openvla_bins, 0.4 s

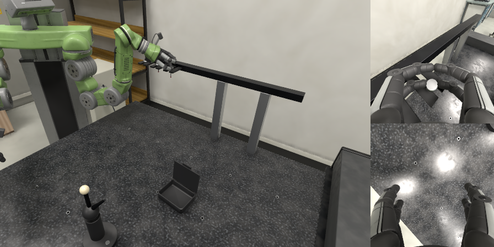R -616 158 712, 12 85 51, 51 39 -77, 126, tips 18 -74 147, 18 74 147, -18 74 147, -18 -74 147. L -48 -277 1051, 84 39 39, 14 54 -83, 0, tips 18 9 130, 18 -4 130, -18 -18 130, -18 18 130. Camera 704, 4 -84 -54

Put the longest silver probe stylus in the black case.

128 128 128 128 128 128 255 128 128 128 128 128 128 128 128 128 128 128 128 129 117 122 128 128 128 1 128 128 128 128 128 128 128 128 128 128 128 128
